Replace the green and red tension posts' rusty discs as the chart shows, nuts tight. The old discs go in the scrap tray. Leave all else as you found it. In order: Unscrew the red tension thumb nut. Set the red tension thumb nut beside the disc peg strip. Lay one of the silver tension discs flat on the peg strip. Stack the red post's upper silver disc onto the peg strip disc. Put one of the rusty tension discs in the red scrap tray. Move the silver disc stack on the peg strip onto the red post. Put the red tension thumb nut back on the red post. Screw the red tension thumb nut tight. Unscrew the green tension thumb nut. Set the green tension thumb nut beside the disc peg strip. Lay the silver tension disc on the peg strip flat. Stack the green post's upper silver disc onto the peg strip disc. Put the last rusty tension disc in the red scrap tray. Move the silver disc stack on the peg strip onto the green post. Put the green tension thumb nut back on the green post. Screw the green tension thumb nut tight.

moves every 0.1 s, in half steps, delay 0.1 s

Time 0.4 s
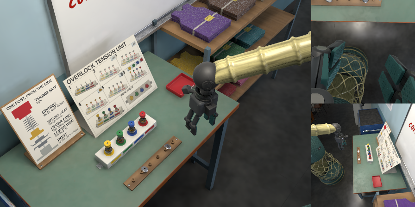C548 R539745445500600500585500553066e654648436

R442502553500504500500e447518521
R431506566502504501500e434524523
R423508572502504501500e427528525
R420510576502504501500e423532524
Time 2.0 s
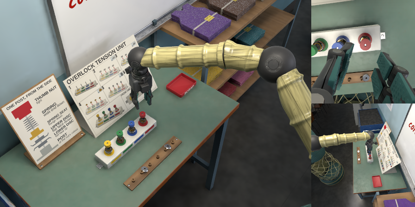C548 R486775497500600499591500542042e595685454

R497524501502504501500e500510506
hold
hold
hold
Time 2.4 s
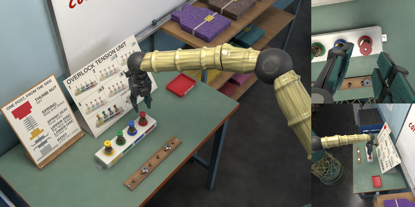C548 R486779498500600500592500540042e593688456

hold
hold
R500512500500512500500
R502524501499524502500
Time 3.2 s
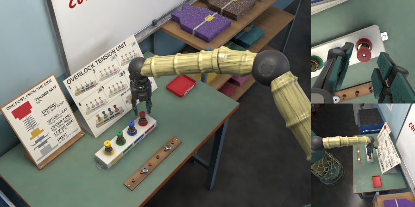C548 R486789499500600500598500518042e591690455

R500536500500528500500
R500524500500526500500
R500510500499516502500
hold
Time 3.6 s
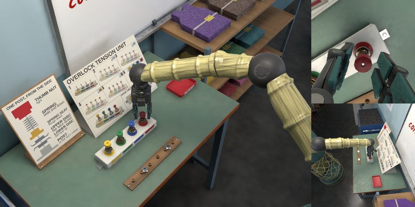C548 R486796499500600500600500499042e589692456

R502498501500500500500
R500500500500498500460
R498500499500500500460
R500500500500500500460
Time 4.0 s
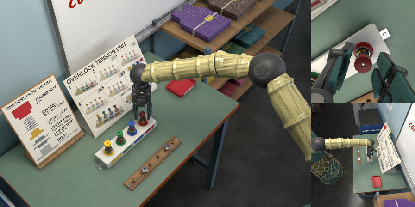C548 R486796499500600499600500499034e589692456

hold
hold
hold
R498498499502454501500
R498498499502408501500e519522525
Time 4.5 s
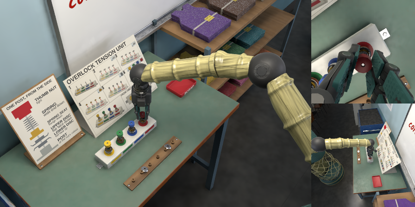C548 R486796499500600499600500499023e589692456

R500498500500390500500
R500498500500396500510
R500500500500436500507e514520517
R501500498500478500500
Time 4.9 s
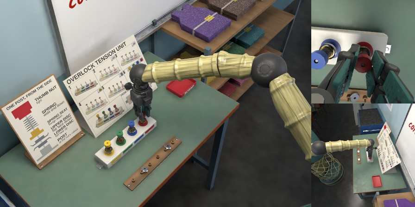C548 R486796500500600500575500566028e593697461

R500502500500496500500
R495498503
R477500514
R461500525
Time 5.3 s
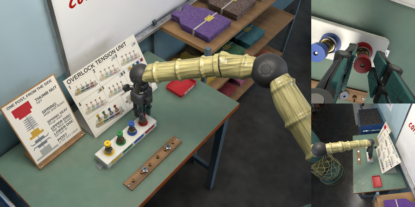C548 R486796500500600500568500574030e593699462

R473502525
R500502515
R530498492
R546496468e549462511
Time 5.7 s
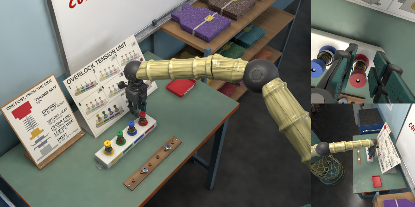C548 R481796504500600500568500574030e588703461

R555496459e556456509
R551498459e547460504
R529498469
R501498484
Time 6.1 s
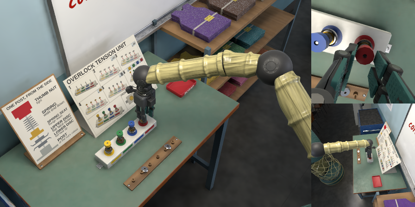C548 R490796496499600500568500574031e598695462

R472500508
R457502531
R450502541
R451500541
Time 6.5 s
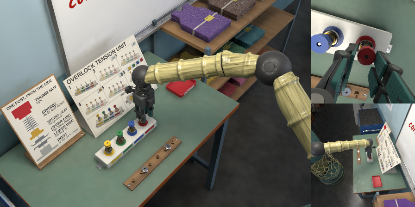C548 R487796498500600500568500573030e594697461

R476500530
R502500515e506512508
R528498492
R544498468
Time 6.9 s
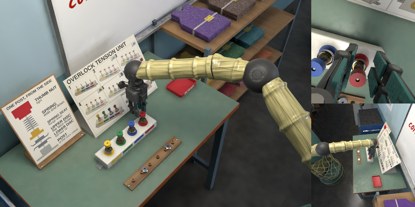C548 R481796504500600500568500574030e589703461

R555498459
R551498457
R527498469
R501498484
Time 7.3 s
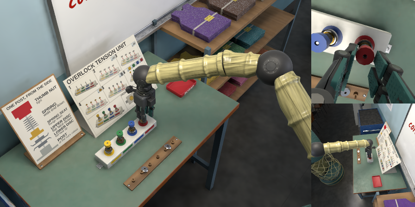C548 R490796496499600500568501574030e598694462

R472500508e475520499
R457500531e460538500
R448500540e453548498
R451500541
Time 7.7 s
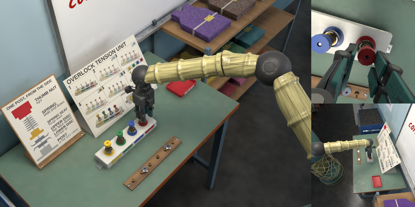C548 R487795498500600500568500573030e594697461

R476500530
R502502515
R530498492
R546496468
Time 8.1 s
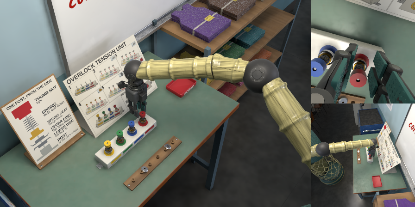C548 R481796504500600500568500574030e589703461

R555496459
R551496457e548462507
R527498469e525478501
R501498484e497496497
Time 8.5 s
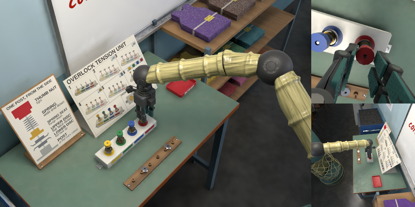C548 R490796496499600500568501574030e599694462

R473500506
R455500530
R447500542
R451500541
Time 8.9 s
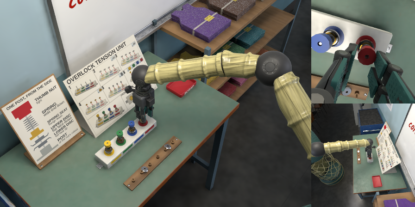C548 R487795498500600500568500573031e594697461

R476500530
R502500515
R528498492
R544498468e549464511
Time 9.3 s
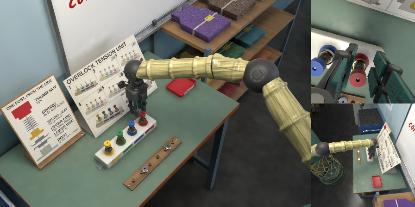C548 R481796504500600500568500574030e588703461

R555498459
R551498459
R527498469
R501496484
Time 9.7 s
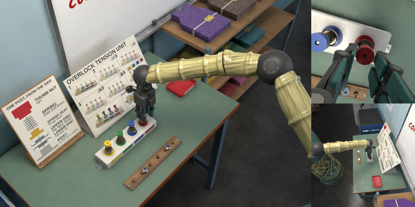C548 R490795496499600500568501574030e598694462

R472500508
R455502530
R448502540e452550500
R452500540
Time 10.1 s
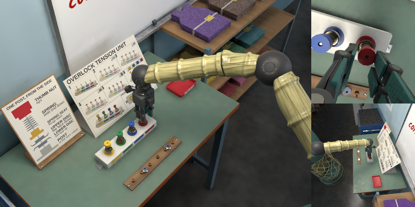C548 R487795498500600500568500573031e594696461

R475500532
R502500515
R525498487
R536498465
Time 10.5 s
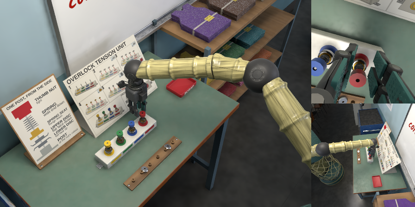C548 R481795504500600500568500574030e589703461

R528498471
hold
hold
hold
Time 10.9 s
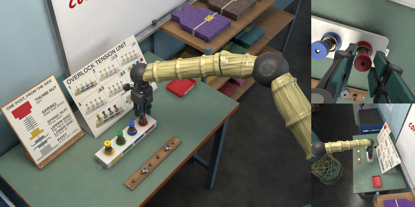C548 R486795499499600500568500574030e594697461

R477498514
R458498529e458542495
R468502528
R499502516
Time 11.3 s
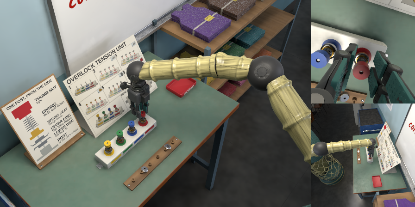C548 R482795503500600500568500573030e589702461

R530496491
R546496466
R553498458
R550498459e548462507
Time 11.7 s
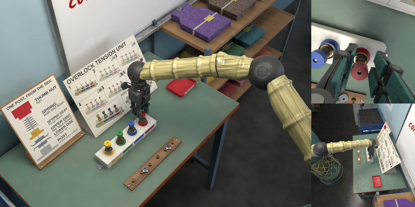C548 R485795501500600500568500573030e593699461

R527498469
R501498484
R473500506
R455502530
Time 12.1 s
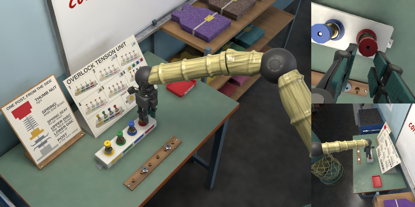C548 R491795495499600500568500573030e599693462

R447502542
R452502540
R476500530
R502500515e506512508
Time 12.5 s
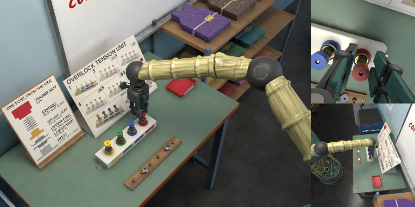C548 R482795503500600500568500573030e589702460

R524498489
R536500465
R526498470
hold
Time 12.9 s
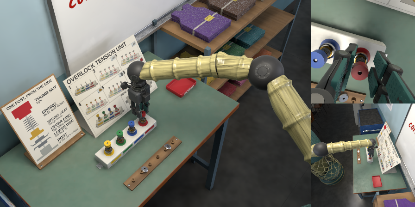C548 R485795501500600500568500573030e592699461

hold
R498502499498500499470
hold
hold
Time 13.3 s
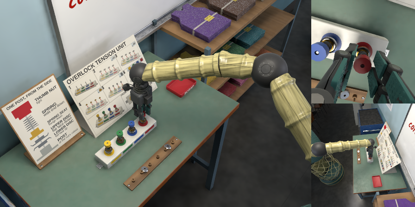C548 R486795500500600500568500574029e594698462

hold
R500500500500498500500
R500496500502484501500
R500494500502474501500
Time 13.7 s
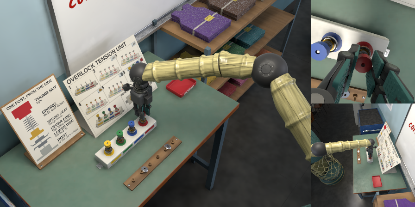C548 R486795499500600499567501574023e594698462

R500494500500480500500
hold
hold
R500488500500502500500
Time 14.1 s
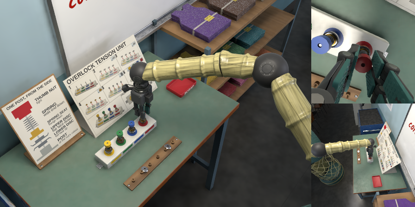C548 R486794500500600500557500582023e594698462

R501474498500504500500
R509464497500504500500e513480498
R521464492500504500500e525476501
R540476487500504500500e542468505
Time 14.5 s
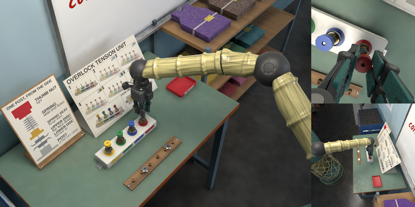C548 R487790499500600500559500581023e596696462

R558492481500504500500e556466507
R572510476500504500500e564468510
R577526476499504497500e564474510
R565546480498504499500e546490512
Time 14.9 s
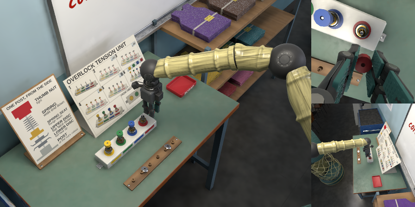C548 R499788495499600501561500579023e608688463

R545566485498504499500e525508514
R523582493499504497500e502526515
R509588497501504498500e485534514
R503580499500504500500e481534513
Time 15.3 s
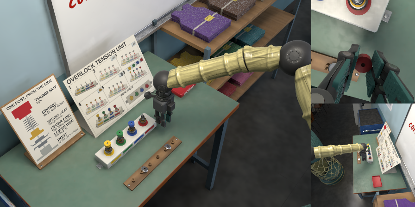C548 R509801492500600500563500577023e614689466

R500562500499504502500e484528510
R498544499500504500500e488520505
R498530499502504501519e491514503
R501514498
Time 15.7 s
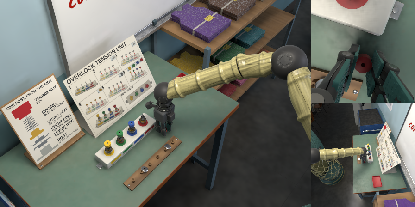C548 R510816492500600499566500575023e610696468

hold
R500498500
hold
hold
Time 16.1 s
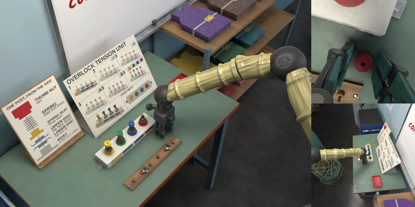C548 R510817492500600500567500575042e610696468

hold
hold
R500486500500474500500
R500472500500446500500
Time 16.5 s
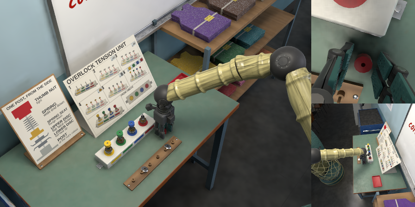C548 R509817492500600500565500576042e610697468

R500460500500436500500e526504510
R501456496500436500496e528504511
R503464482501436498500e527500508
R507474464501436498500
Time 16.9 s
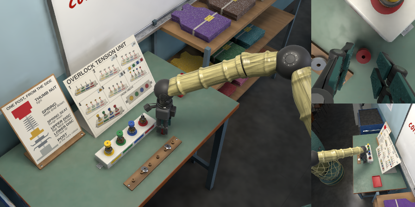C548 R510809491500600500522500598038e615697470

R511484445500436500500
R513492431500436500500e522494503
R513498433500436500500e519502506
R510500442500436500500e517506507
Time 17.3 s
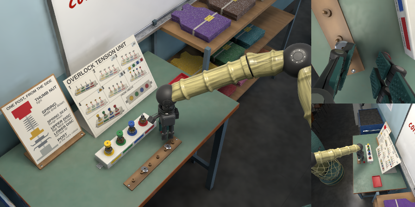C548 R512806479500600500473500596038e620695471

R507504456498436499500e512512510
R505506470499440497500e510514509
R504504487500464500500e506512506
R501502496500488500500
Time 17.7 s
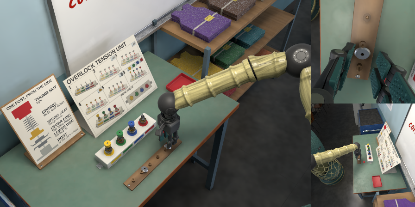C548 R514807470500600500433500575038e623697472

R500498500
hold
hold
hold
R500514500
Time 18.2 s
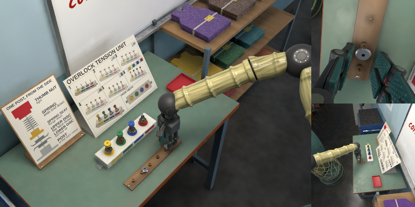C548 R514806470500600500432500573038e623698473

R498530499500498500500
R497540501
R499540502500498500500
R501530498e495522509
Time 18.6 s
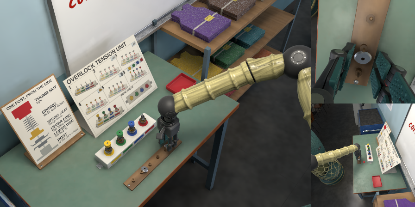C548 R513812471500600500431500573038e621700473

R499518497500498500500e498518508
R500508500e499506502
R500502500
hold
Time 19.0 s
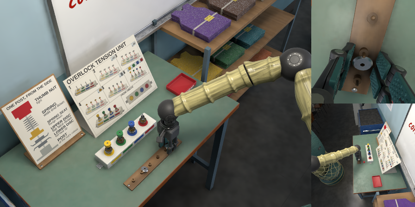C548 R514817470500600500430500572039e620703474

R500500500500500500489
hold
hold
hold
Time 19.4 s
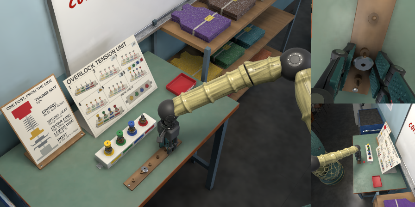C548 R514817470500600500430500572029e620703474

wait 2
R498500499
R498496499
R500490500
R500484500
R500476500506500495500
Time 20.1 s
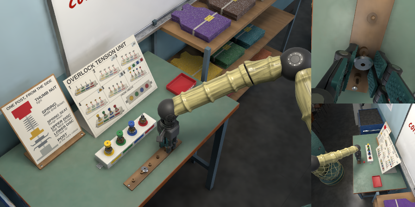C548 R514815471500600500430500572029e620703474

R500470500511500491500
R497462495512500487500
R495462490513500485500
R486476483512500487500e454474473
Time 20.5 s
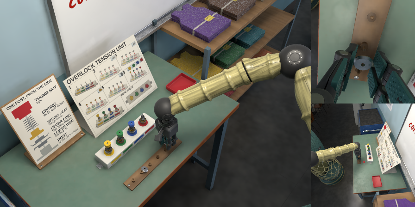C548 R513808470507599507430500572029e617696470

R482498476512500487500e447488475
R485514481512500487500
R492520491512500487500
hold
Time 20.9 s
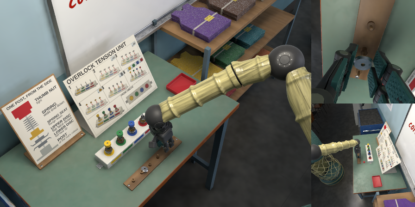C548 R510809466517597516430500572029e606692465

R502504501503500497500
R502500501
R499500497500500500500
hold
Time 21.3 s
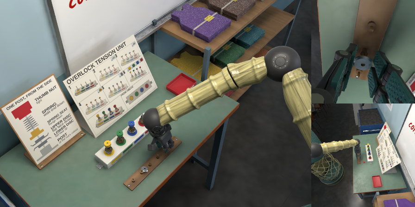C548 R510810466519596519430500572029e602692463

R500500500
R502502501504500501500
R501506498507498504500
R499508496509496505500
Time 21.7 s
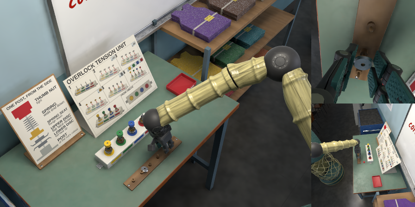C548 R510810466518596520430498572029e602692462

R501508498
R502510501
R499510502
R500508500
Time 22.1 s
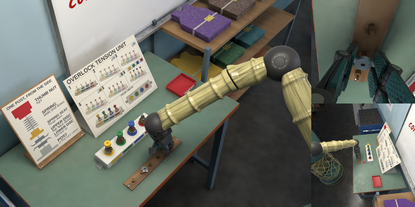C548 R510812466516596523429495570029e602691462

R500508500
R500508500
R500508500
R501506498500500500513
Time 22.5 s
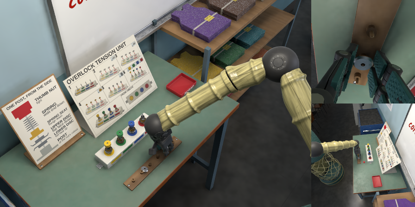C548 R510814466516596523429495570029e601692462

hold
R498498499
hold
hold
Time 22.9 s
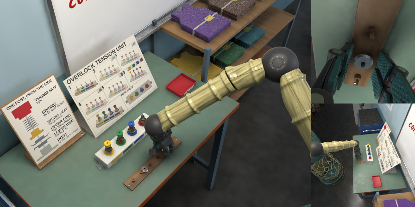C548 R510815466516596523429495570042e601692462

hold
R501486498497518501500e505500504
R501472498494536505500e511496504
R500456500494542505500e517486499
R499442504494544505500e520480498
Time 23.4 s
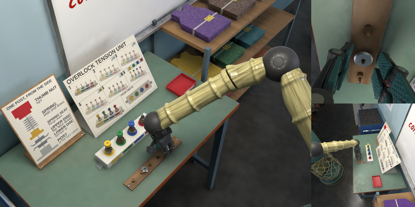C548 R510812466518597519439495579042e602691462

R489428515496542507500e520478496
R478424529496542507500e513480493
R464432547496542507500e497494495
R453446565496542505500e484510499
